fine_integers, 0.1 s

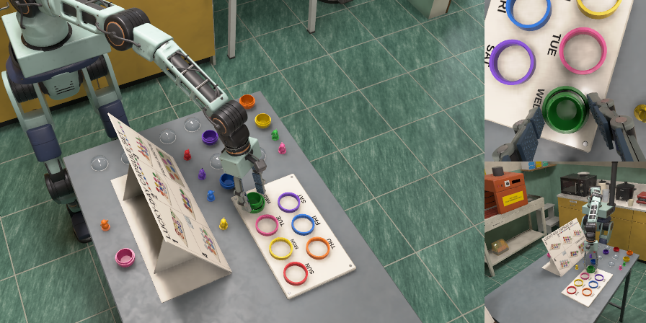R 718 342 850, 21 13 -97, 50 -87 -1, 59. Base. Camera 1539 -91 2160, -56 27 -78, 44 90 0
71785,34237,85037,-29421,-7893,-3677,5942,0,0,0

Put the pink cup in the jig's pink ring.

71786,34125,86987,-29420,-7894,-3677,5940,-9,0,1
